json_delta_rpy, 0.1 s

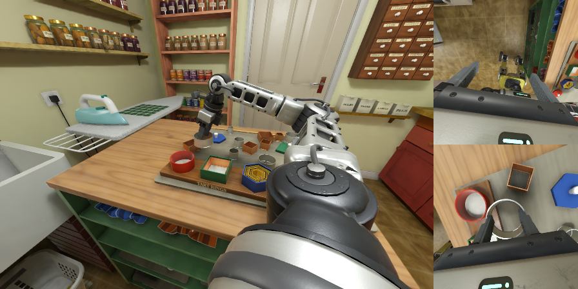R 400 -497 129, 34 5 -94, 17 -99 0, 53. L 366 169 456, 0 0 -100, 0 -100 0, 110. Base. Head -59 30. Camera 86 -78 385, 44 -75 -49, -86 -51 0

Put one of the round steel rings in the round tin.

{"right": {"position": {"x": 5.6, "y": 20.8, "z": -0.6}, "rotation": {"roll": 0.0, "pitch": 0.0, "yaw": 3.8}, "grip": 0.49}}
